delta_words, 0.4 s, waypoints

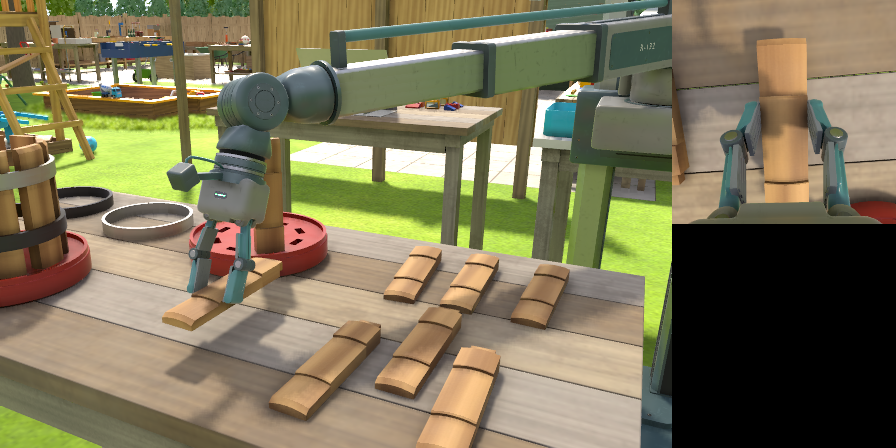R -146 305 673, -19 92 -34, -88 0 48, 43. Base. Camera 372, 0 32 95, 100 0 0

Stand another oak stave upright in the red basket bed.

R right 49 up 100 away 72 tipnear 22 ccw 4 tipleft 9 close 10
